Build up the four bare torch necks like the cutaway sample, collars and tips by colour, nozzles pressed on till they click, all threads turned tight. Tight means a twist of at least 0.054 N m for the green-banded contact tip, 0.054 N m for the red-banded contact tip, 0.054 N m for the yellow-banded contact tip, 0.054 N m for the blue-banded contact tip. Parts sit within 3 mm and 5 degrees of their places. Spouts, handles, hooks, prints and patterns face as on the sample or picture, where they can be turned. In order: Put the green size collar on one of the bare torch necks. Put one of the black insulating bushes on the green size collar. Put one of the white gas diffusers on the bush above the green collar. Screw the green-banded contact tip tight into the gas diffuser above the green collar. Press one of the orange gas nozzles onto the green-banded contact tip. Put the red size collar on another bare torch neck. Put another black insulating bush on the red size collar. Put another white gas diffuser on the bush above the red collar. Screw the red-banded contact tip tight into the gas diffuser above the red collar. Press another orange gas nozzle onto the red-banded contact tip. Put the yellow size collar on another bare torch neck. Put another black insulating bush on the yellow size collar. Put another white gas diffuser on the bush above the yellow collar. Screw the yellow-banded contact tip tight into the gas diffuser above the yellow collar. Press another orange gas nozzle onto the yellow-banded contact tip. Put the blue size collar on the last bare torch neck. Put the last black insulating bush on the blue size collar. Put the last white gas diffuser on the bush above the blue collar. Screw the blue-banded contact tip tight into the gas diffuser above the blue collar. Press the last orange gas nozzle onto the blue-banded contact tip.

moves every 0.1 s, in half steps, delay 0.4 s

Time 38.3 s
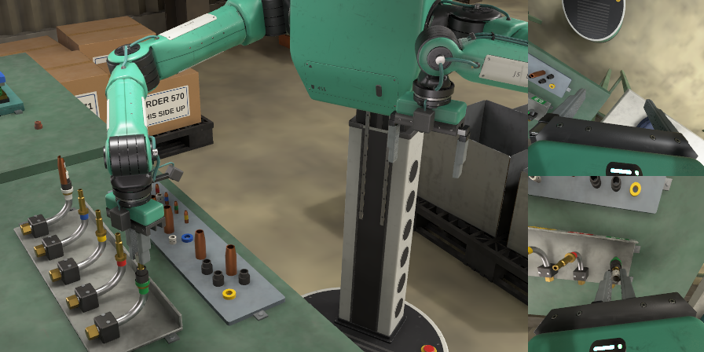C528 R436690510499600499578500437016e425627604 L568646519500600501585501447110e660608512

R501510506
R501514506
R501514506
R501512506
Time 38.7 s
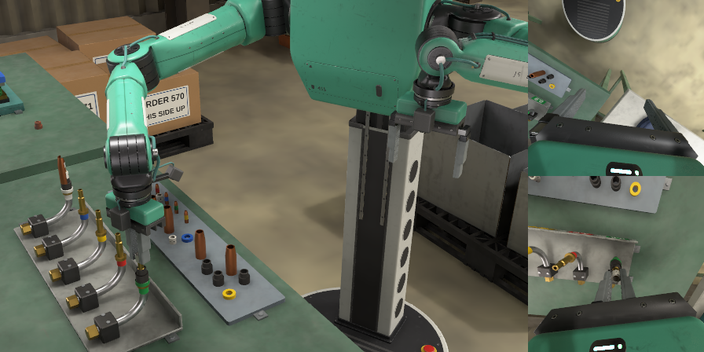C528 R436690510499600498578499437016e424627604 L568646519500600501585501447110e660608512

R501508506
hold
R501502506
hold
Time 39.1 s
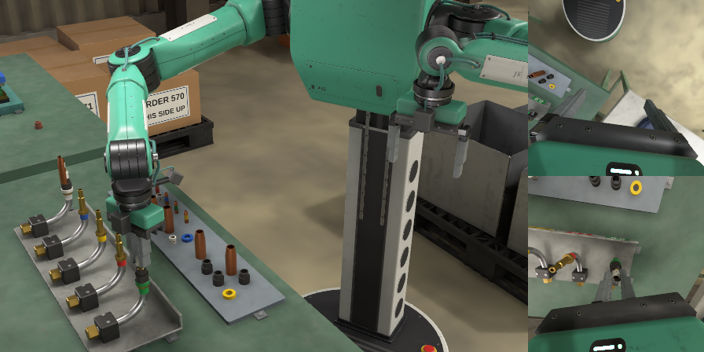C528 R436693510500600498578499437016e425628604 L568646519500600501585501447110e660608512

hold
R501502506502500500510
R501502506502500500509
R501500506
hold
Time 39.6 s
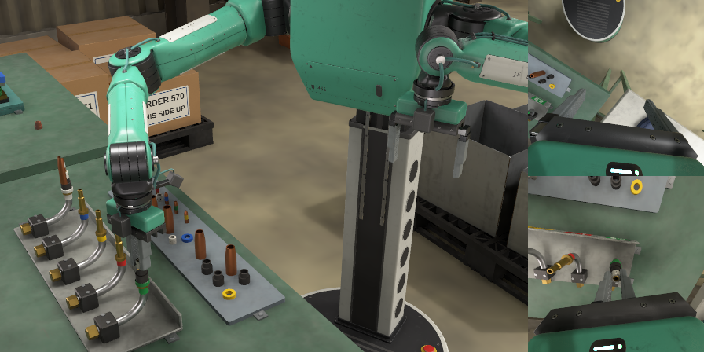C528 R436694510500600499578499437016e425629604 L568646519500600501585501447110e660608512

R498492502
R498484502
R500468510
R500452524
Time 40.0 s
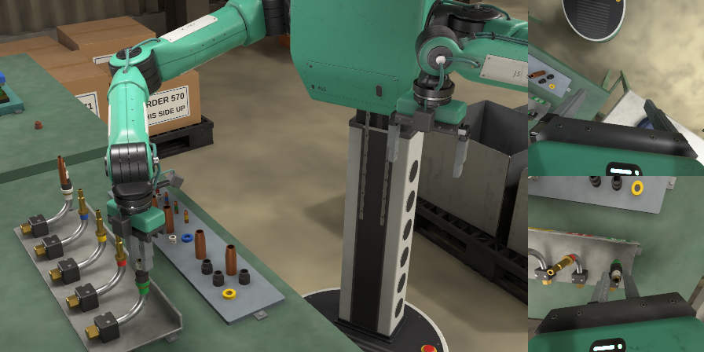C528 R436694510500600499578500437025e425629603 L568646519500600501585501447110e660608512

R500448547
R501464575
R503490597
R503510607
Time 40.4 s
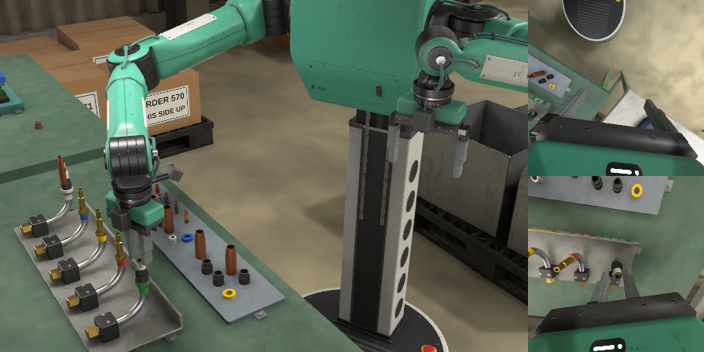C528 R436689512500600499578500437025e424627604 L568646519500600501585501447110e660608512

R503524609
R503530609
R503532609
R505532609
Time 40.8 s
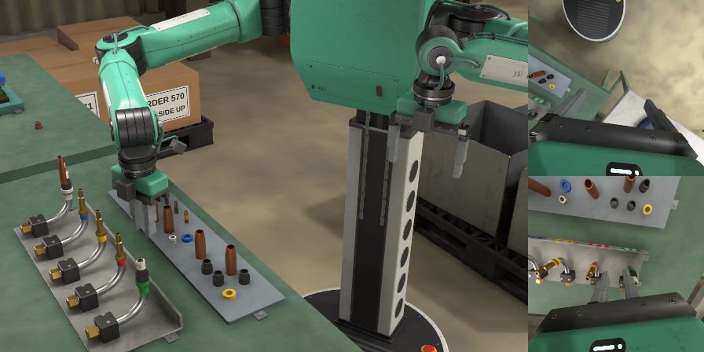C528 R437684528499600499578500437025e416624617 L568646519500600501585501447110e660608512

R505530607
R502530605
R503530607
R505530607
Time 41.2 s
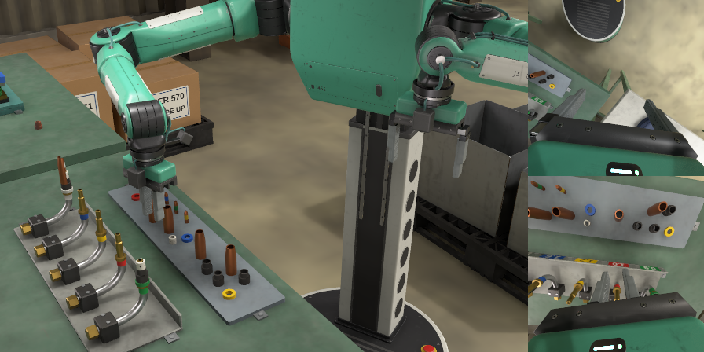C528 R437690551499600499578500437025e408627637 L568646519500600501585501447110e660608512

R505530607
R504530605
R504530605
R504530601
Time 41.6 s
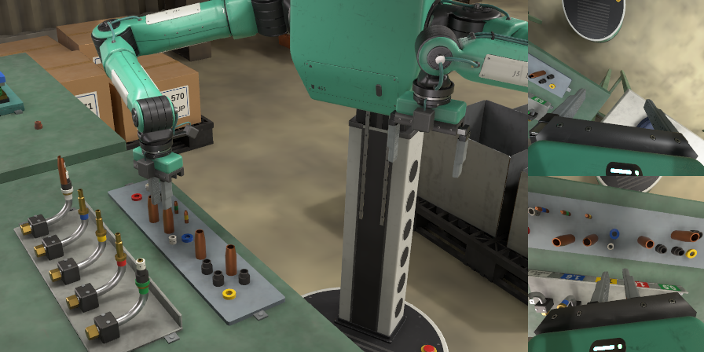C528 R438697573499600499578500437025e404628657 L568646519500600501585501447110e660608512

R502532593
R504534581
R504534560
R503532538
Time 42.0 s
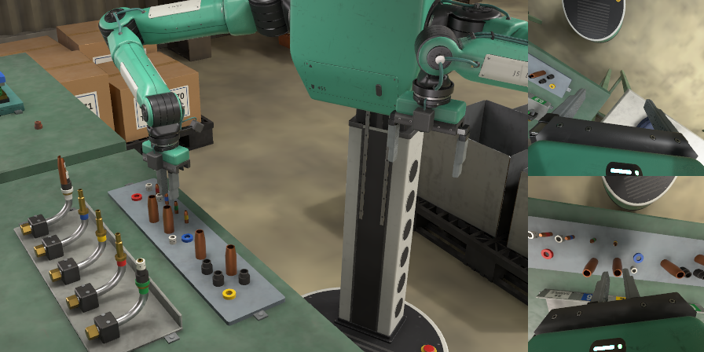C528 R439704596499600499578500437025e405627678 L568646519500600501585501447110e660608512

R501526520
R501516508
R501508504
hold
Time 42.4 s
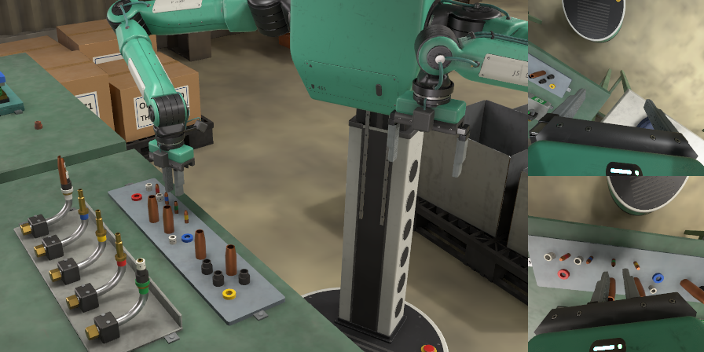C528 R439711611499600499578500437025e407624692 L568646519500600501585500447110e660608512

hold
hold
hold
hold
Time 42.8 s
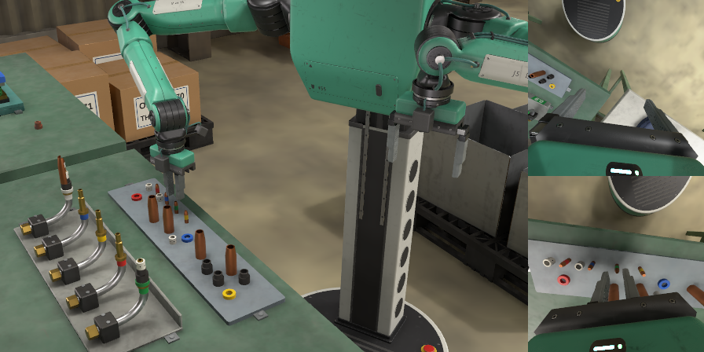C528 R439715613500600499578500437025e408624694 L568646519500600501585500447110e660608512

hold
hold
R502498500
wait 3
R502510500
R502522498
R502532498
R502536498e497512480
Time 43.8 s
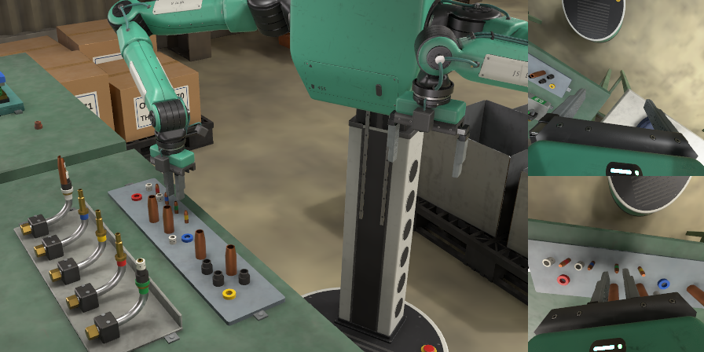C528 R439715613500600499578500437025e408625693 L568646519500600501585500447110e660608512

R500528500
R500516500
R503508504
hold
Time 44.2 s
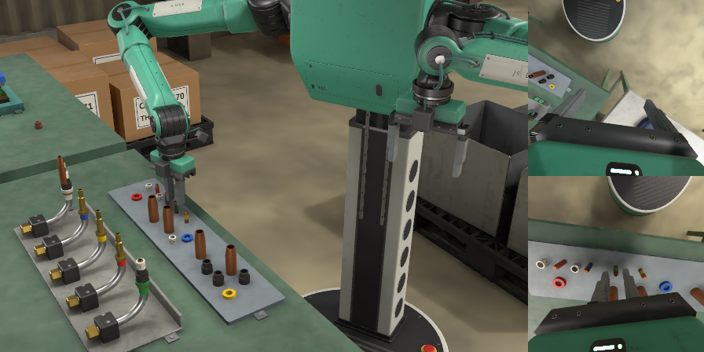C528 R440719612500600499578500437025e408627692 L568646519500600501585500447110e660608512

hold
hold
R500498500500500500475
hold
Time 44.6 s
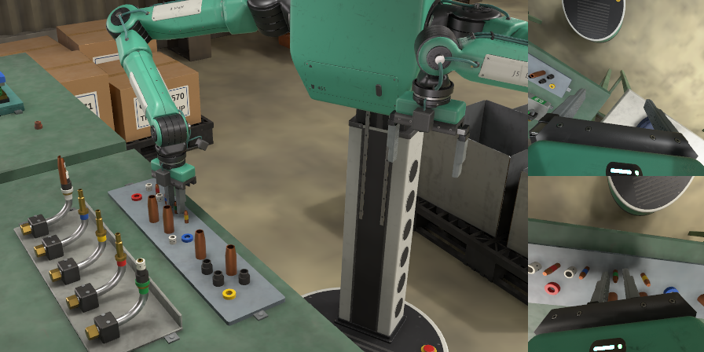C528 R440724612500600499578500437025e407628690 L568646519500600501585500447110e660608512

hold
hold
R502492502
R502482502
R502462498
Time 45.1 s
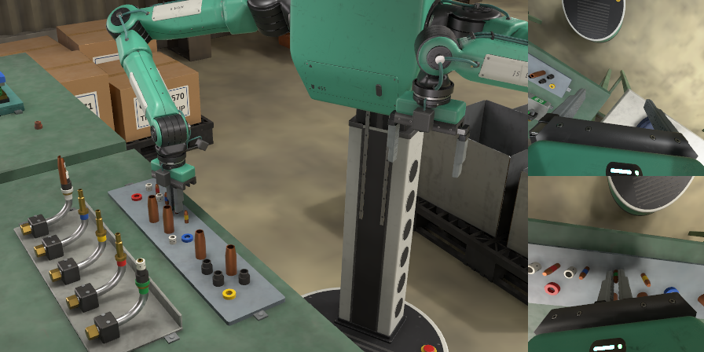C528 R439724612500600499578500437008e407628689 L568646519500600501585500447110e660608512

R500440490
R501426471
R500424445
R498432421
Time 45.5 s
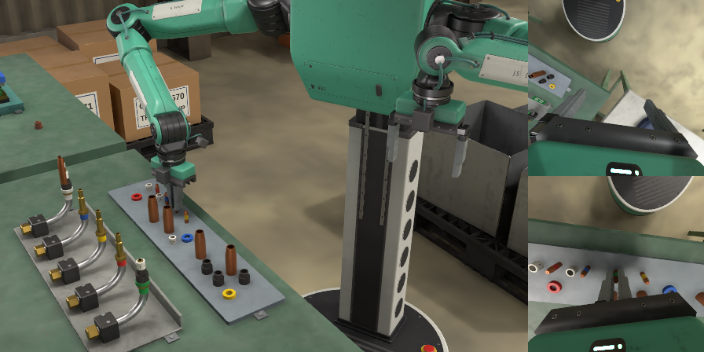C528 R439721612500600499578500437008e407627690 L568646519500600501585500447110e660608512

R497446405
R498458399e489508402
R500466396
R498468395
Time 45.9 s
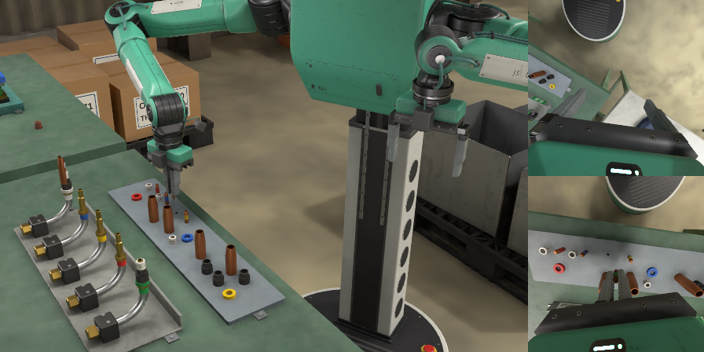C528 R439706603500600499578500437008e406625688 L568646519500600501585500447110e660608512

R498470397
R498468395
R500470394
R498470395
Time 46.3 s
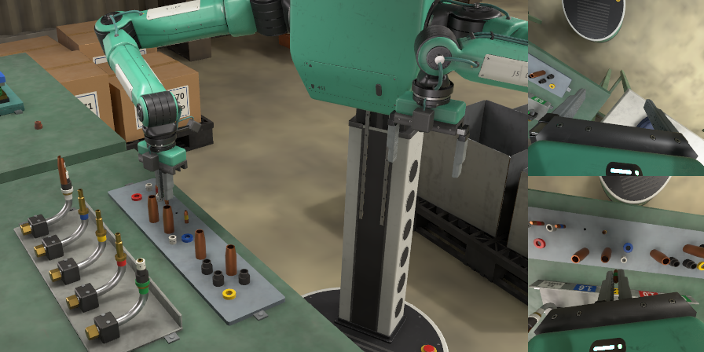C528 R439698581500600500578500437008e404626669 L568646519500600501585500447110e660608512

R498470397
R498468397
R498468395
R498470397
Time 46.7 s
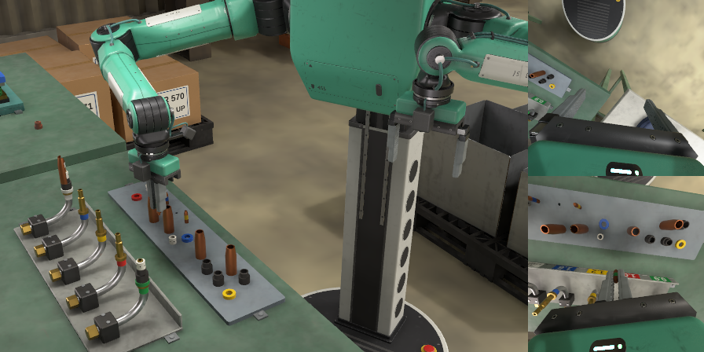C528 R438691557500600500578500437008e405628648 L568646519500600501585500447110e660608512

R498472397
R497478403
R498486417
R497498438
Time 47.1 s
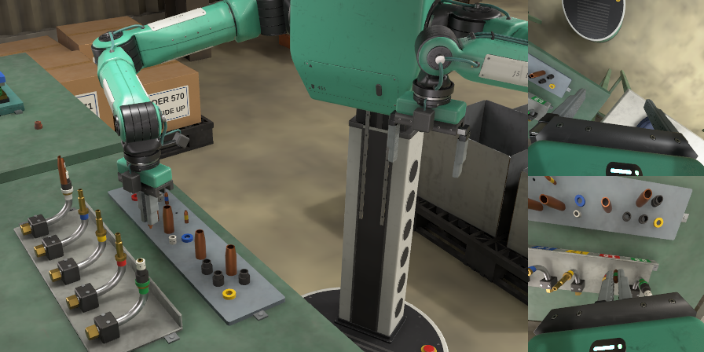C528 R437685534500600500578500437008e411627627 L568646519500600501585500447110e660608512

R497510458
R496514478
R499512494
R498508502
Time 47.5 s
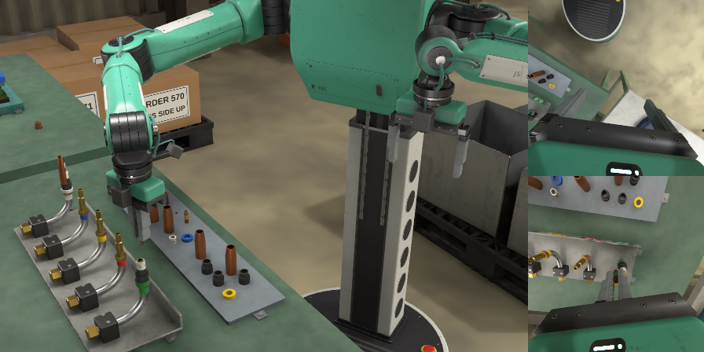C528 R437681514500600500578500437008e421624609 L568646519500600501585500447110e660608512

hold
hold
hold
hold
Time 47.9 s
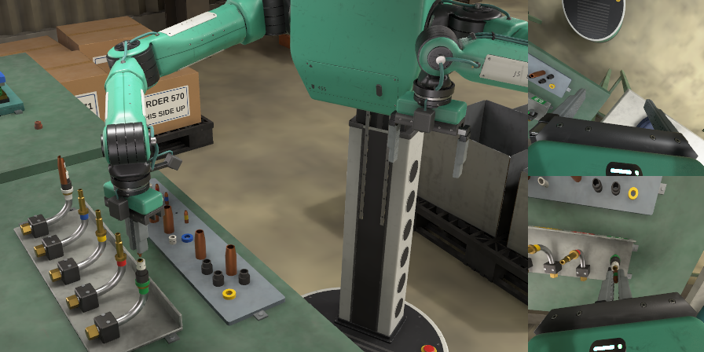C528 R436684510500600500578500437008e425625603 L568646519500600501585501447110e660608512

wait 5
R499498504
hold
hold
R501496504
hold
hold
